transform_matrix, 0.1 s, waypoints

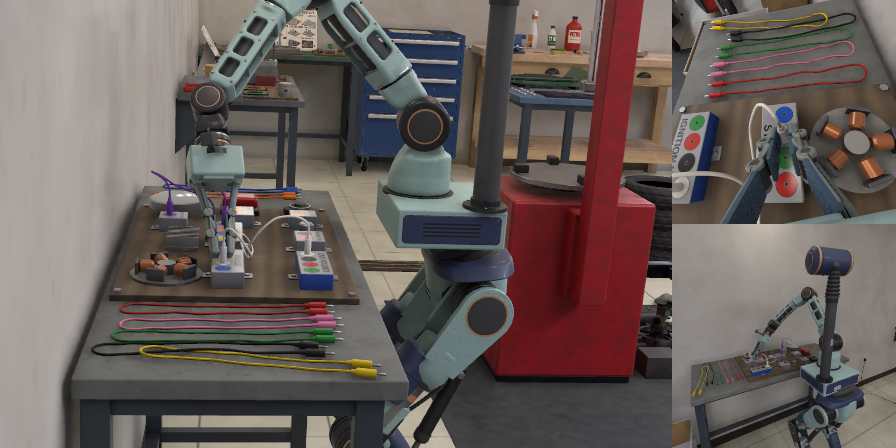R 438 354 70, -10 64 -76, 99 17 1, 13. Base. Camera 440 2002 548, -12 -96 -25, -99 10 5
matrix: -0.137 0.985 -0.101 0.438 0.752 0.170 0.636 0.354 0.644 0.011 -0.765 0.070; gripper: 0.013
base: 0.000 0.000 0.000

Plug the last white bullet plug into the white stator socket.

matrix: -0.137 0.985 -0.100 0.438 0.759 0.169 0.629 0.354 0.637 0.011 -0.771 0.070; gripper: 0.017
